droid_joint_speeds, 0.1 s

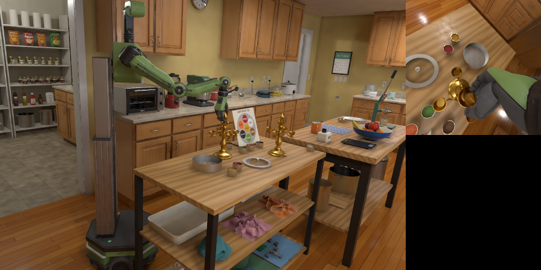R joints 53 2 55 -111 132, 657 -180 269, 36 42 -83, -59 -59 -55, 38, tips 15 20 125, 24 74 126, 7 73 125, -10 40 65. Torso joints 929. Base. Camera 218 -1988 640, 16 95 -26, 99 -15 5

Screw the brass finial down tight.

[0.14, 0.07, -0.30, 0.28, -2.07, 0.60, 0.000, 0.000, 0.000, 0.000, 0.000, 0.000, 0.000, 0.000, 0.000, 0.000, 0.000, 0.000, 0.000, 0.000, 0.000, 0.00]
